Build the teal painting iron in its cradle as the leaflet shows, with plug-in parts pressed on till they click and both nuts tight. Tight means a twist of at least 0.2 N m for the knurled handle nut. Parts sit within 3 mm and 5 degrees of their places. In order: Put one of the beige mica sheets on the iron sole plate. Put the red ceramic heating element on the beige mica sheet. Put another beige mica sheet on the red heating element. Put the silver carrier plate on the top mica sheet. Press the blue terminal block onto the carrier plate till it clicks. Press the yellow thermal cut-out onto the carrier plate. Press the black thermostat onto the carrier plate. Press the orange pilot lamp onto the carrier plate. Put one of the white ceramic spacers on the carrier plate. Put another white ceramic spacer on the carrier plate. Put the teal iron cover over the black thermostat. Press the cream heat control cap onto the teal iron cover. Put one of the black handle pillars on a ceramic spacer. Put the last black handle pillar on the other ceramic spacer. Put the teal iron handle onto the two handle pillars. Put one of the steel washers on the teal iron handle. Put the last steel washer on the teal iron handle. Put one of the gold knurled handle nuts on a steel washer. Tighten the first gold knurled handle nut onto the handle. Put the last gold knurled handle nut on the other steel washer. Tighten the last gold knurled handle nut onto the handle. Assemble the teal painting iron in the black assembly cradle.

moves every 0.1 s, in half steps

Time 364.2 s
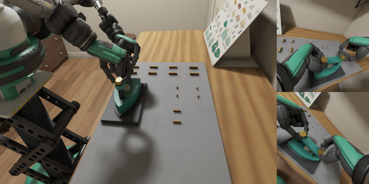C537 R476574371501600499600499498015t515532624i524562625m506562625r490543556l478542551e404478316 L482576397487557419401501517009t517471624i516438624m507455563r490457556l478458551e428534515

R502502500500606500500e572538516
R502502500500614500500t504525490m500487494e588554524
R502502500500616500500e581548544
R500502500500614500500t504525491i497486495m500488495e576552549
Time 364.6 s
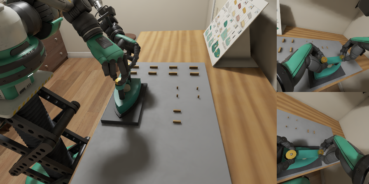C537 R476574371501600499568498426015t514531624i524560625m507561625r490543556l478542551e420486321 L482576397487557419401501517009t517471624i516438624m507455563r490457556l478458551e428534515

R500502500500614500500e571560545
R502502500502614500500t506524491i497487495m499489495
R502502500502614500500t506523492i497488495e536532557
R500502500500606500500t507522492
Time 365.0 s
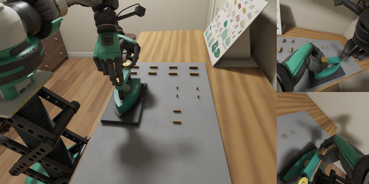C537 R477574371502600499492499400015t513531624i525560625m506562625r490543556l478542551e431496332 L482576397487557419401501517009t517471624i516438624m507455563r490457556l478458551e428534515

R500502500500592500500i497489496e521524534
R500502500502580501500e507504537
R502502500502552500500t507523492i497488496e494486536
Rt507524491i497488495
